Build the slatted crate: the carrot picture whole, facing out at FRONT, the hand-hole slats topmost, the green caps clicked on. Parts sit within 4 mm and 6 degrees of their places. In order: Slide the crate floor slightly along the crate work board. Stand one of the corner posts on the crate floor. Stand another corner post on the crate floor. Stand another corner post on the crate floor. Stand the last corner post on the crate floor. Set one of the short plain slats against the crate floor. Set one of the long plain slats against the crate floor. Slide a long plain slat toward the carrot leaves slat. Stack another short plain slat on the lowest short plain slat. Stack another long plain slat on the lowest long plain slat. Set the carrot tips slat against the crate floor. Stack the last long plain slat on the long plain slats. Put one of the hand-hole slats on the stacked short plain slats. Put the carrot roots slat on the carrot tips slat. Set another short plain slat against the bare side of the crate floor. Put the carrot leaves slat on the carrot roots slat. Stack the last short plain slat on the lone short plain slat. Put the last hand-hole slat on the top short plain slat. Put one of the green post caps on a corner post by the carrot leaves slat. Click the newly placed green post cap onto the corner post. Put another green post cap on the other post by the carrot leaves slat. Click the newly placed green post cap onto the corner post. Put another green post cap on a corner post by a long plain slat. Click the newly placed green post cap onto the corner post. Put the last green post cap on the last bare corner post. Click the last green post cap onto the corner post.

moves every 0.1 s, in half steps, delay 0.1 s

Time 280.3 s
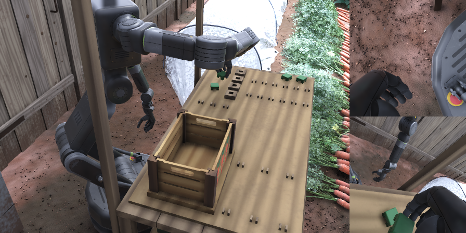C535 R551674577502600507447495585031t515525624i521571625m504571625r488565621l473567609e523612493 L449816670439576479428435476042t515482625i521425625m504425625r488424622l473422609e433691681

R474472378504554498500
R476470378504554498500
R476470380504554498500e348548440
R476472380504556498500e351552460
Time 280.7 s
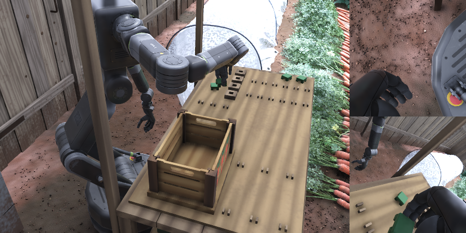C535 R545668550508599509485492599031t515525624i521570625m504571625r488565621l473567609e493619470 L449816670439576479428435476042t515482625i521425625m504425625r488424622l473422609e433691680

R476472380502556498500e359546478
R476470378502556498500e366538493
R476472380500554496500e384530505
R479470382500554496500
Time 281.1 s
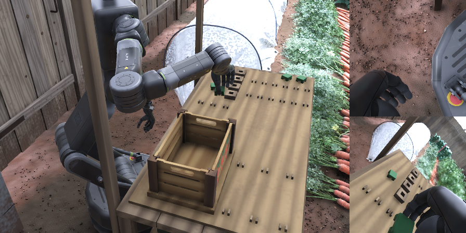C535 R540662523514599508527489596031t515525624i521570625m504571625r488565621l473567609e461629465 L449816670439576479428435476042t515482625i521425625m504425625r488424622l473422609e432691681

R479472382500554496500t502519495i500489498
R479472382500556496500
R479470382500556496500e428504520
R479470382500554496500e442506521
